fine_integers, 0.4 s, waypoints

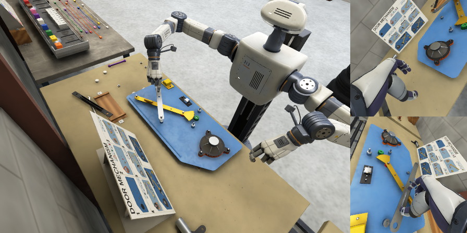R 491 -305 121, 0 0 -100, 52 85 0, 37, tips 15 10 125, 15 80 125, 7 45 63, -10 42 56, -22 42 51. L 420 300 161, 0 0 -100, -91 42 0, 60, tips 15 -9 125, 24 -85 125, 6 -84 125, -10 -40 66, -22 -39 59. Base. Camera 944 347 826, -43 -47 -77, -78 62 6
49137,-30471,12078,8490,30242,-21,3688,1499,1045,12467,1492,7967,12543,665,4499,6259,-983,4246,5600,-2176,4152,5078,42030,30004,16136,16833,-26480,45,6049,1496,-909,12453,2366,-8468,12547,613,-8449,12523,-973,-4044,6563,-2150,-3930,5935,0,0,0

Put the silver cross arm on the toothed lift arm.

49022,-30418,8598,8276,30346,94,2189,1609,3105,12256,1673,6000,12226,667,4505,6256,-994,4270,5595,-2139,4154,5068,42027,30015,16133,16833,-26479,48,6044,1501,-917,12454,2362,-8458,12546,610,-8444,12520,-973,-4043,6570,-2133,-3931,5944,-2,26,2
